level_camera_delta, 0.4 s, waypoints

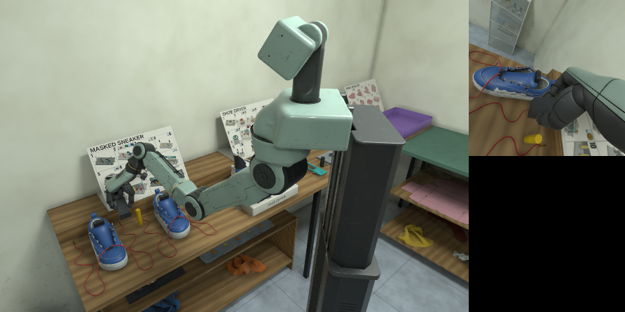R -482 804 1071, 0 100 0, -96 0 -27, 24, tips 20 26 149, 20 84 150, 8 54 76, -13 52 67. Base. Camera 952, -1 47 88, 100 1 0

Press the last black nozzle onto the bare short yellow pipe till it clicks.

R509492504500502500484t502525494i504475493m500500500r500500500 B500500500
